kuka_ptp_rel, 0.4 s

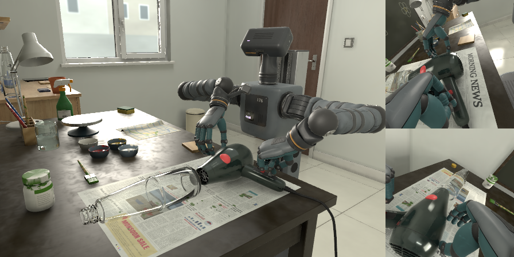R joints 98 5 -79 95 -116 81 -95, 436 148 84, -4 25 -97, 98 19 1, 46, tips 15 17 124, 21 78 125, 4 77 125, -12 78 122, -27 80 109. L joints 116 78 -109 82 137 -87 -56, 378 321 57, -20 -18 -96, -43 90 -8, 0, tips 21 -44 80, 19 -41 121, 6 -44 74, -10 -40 66, -22 -38 60. Torso joints 489. Camera 977 797 392, -54 -79 -28, -82 57 1

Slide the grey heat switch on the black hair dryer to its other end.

R: PTP_REL {A1 0.16, A2 0.20, A3 0.16, A4 0.06, A5 0.24, A6 0.11, A7 -0.19}
L: PTP_REL {A1 -0.02, A2 0.50, A3 0.12, A4 -0.46, A5 -0.13, A6 -0.73, A7 -0.57}
L: SET_index({index_x -0.7, index_y -3.7, index_z 0.5})
